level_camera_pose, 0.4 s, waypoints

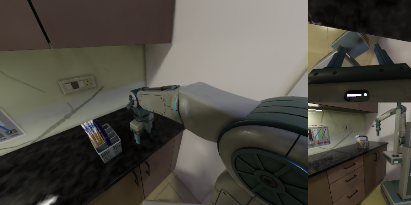R -53 422 345, 0 100 0, 58 0 81, 71. Base. Camera 1469, 0 54 84, 100 0 0
R487605336500600500558500581071 B500500500

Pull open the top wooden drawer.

R487605336500600500558500582071 B501500641
